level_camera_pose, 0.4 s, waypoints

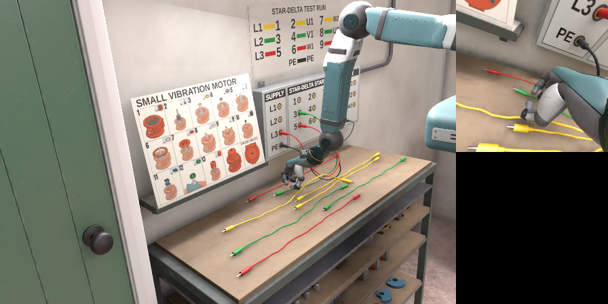R 164 567 1191, -33 93 -15, -42 0 91, 9, tips 18 29 106, 18 64 108, 6 43 74. Camera 1472, -3 33 94, 100 9 0
R541642548467593485458500591009t500500500i500500500m500500500

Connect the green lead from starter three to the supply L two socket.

R534649552468593485457499590010t499500500
